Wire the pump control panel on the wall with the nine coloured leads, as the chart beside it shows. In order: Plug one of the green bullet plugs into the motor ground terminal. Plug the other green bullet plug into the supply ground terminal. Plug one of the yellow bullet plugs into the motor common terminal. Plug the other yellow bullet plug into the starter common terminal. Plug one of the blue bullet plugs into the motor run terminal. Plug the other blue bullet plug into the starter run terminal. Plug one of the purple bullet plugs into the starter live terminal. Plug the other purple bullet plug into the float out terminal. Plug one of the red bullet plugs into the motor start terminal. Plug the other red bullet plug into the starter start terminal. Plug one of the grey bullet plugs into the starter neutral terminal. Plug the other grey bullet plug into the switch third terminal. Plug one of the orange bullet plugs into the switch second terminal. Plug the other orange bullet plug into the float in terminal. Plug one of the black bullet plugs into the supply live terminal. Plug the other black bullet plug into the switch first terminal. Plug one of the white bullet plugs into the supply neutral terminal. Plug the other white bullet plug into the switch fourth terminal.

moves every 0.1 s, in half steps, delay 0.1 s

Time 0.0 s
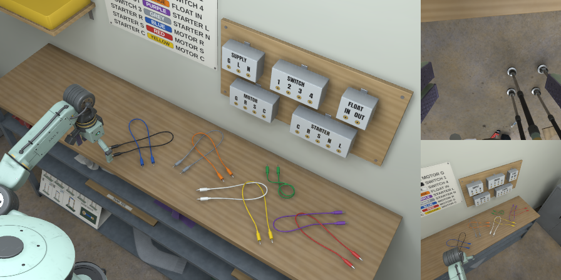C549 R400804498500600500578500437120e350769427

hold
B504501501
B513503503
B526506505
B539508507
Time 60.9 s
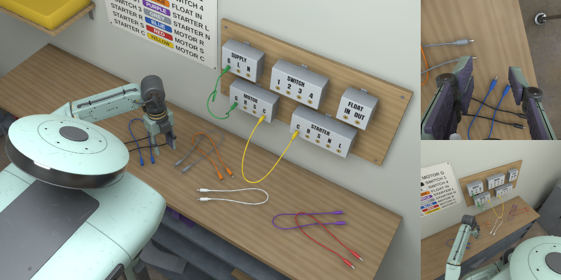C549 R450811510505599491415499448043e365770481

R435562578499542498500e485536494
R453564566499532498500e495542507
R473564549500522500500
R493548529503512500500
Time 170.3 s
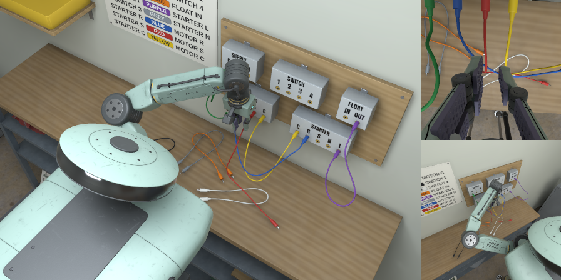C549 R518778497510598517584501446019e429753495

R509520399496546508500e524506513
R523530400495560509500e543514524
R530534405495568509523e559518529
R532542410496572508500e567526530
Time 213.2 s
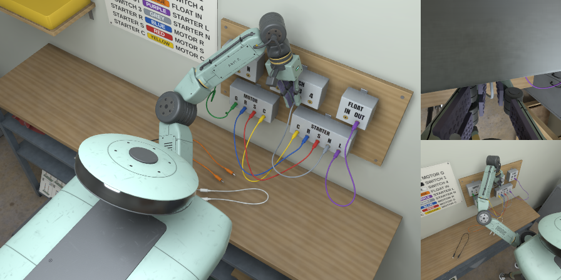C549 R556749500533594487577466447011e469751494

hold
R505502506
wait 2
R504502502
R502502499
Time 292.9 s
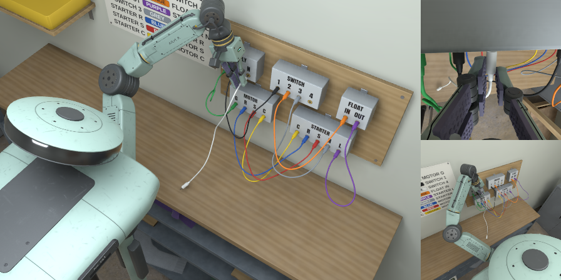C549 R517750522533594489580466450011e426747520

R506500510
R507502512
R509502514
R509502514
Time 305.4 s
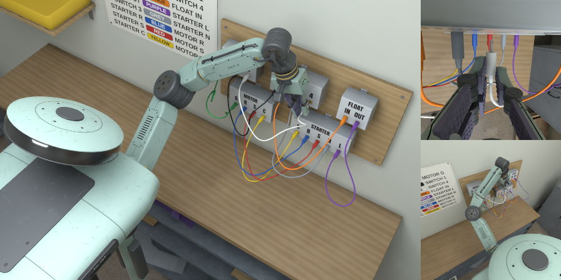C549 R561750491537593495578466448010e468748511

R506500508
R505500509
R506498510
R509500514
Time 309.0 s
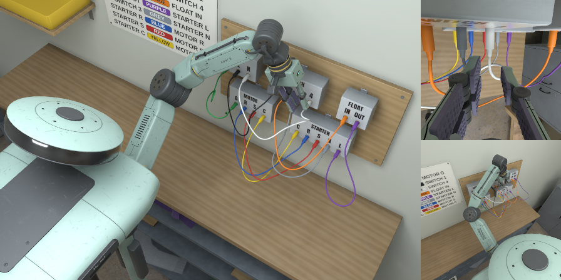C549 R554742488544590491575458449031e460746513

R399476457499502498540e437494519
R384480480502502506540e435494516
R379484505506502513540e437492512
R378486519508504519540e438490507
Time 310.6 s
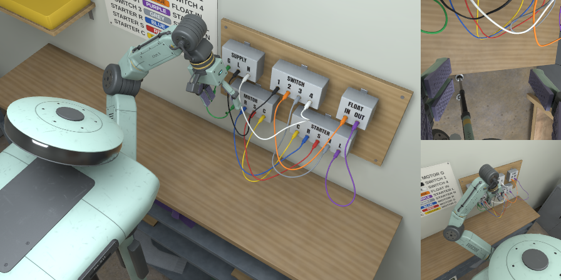C549 R499738488535594495577468445090e418747519

R393540522501502502500e371530483
R399546522505502506500e379528474
R406554522506500510500e384520459
R412564519507498512500e384518446
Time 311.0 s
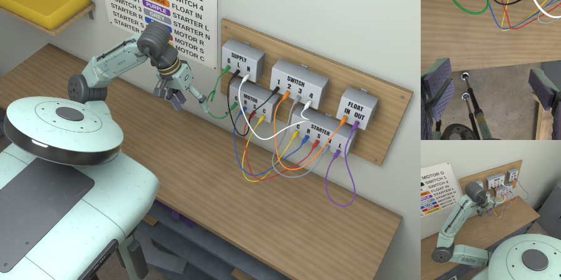C549 R477748492534594497577470444090e391754514

R418568517507498512500e393520441
R426564515506500510500e410524443
R433560514504500507500e415524436
R454544510e433512439
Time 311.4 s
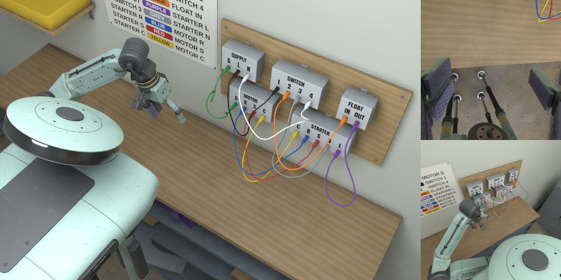C549 R459762496528596502579478443090e370759501

R468530506503500503500e453500448
R485514504e478496471
R496504501
R500500500
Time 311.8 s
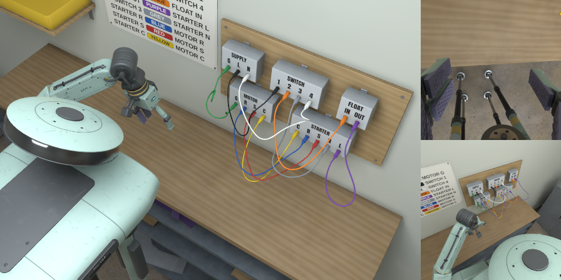C549 R454768497526596503580480443090e363760494

hold
hold
hold
hold
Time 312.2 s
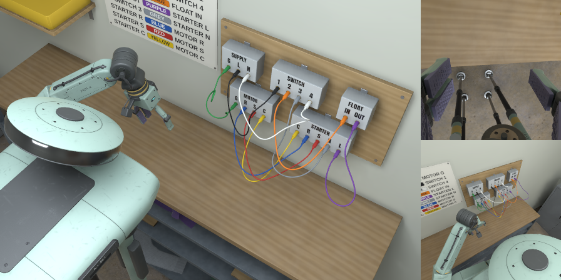C549 R454767497526597503580480443090e363760494

hold
hold
hold
hold
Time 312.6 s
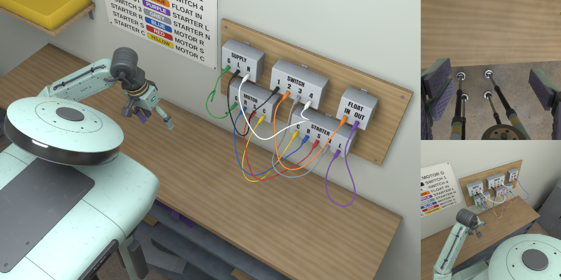C549 R454767497526597503580480443090e363760494

done
